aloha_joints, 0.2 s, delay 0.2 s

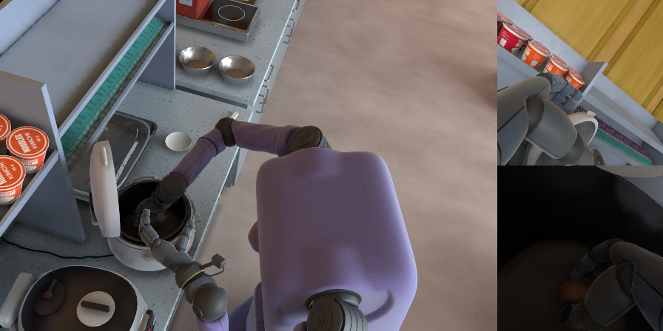R joints 66 40 -69 108 40 -85 86, 542 -174 781, -13 20 -97, 92 -34 -20, 32, tips 17 12 106, 26 60 106, 7 60 106. L joints 46 15 -16 137 46 -60 83, 465 47 1155, 5 -100 -5, -96 -4 -27, 83, tips 17 11 104, 26 -92 107, 7 -92 107. Torso joints 244. Camera 416 638 2061, -11 -64 -76, -99 3 12
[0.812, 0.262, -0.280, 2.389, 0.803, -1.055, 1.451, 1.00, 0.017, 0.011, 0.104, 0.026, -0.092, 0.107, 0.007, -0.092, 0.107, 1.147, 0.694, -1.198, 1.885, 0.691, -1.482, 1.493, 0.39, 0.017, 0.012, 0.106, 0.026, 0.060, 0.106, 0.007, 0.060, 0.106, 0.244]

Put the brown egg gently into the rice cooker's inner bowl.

[0.813, 0.262, -0.279, 2.391, 0.802, -1.056, 1.453, 1.00, 0.017, 0.011, 0.104, 0.026, -0.092, 0.107, 0.007, -0.092, 0.107, 1.147, 0.695, -1.198, 1.889, 0.694, -1.487, 1.495, 0.60, 0.017, 0.003, 0.106, 0.026, 0.072, 0.106, 0.007, 0.073, 0.106, 0.243]
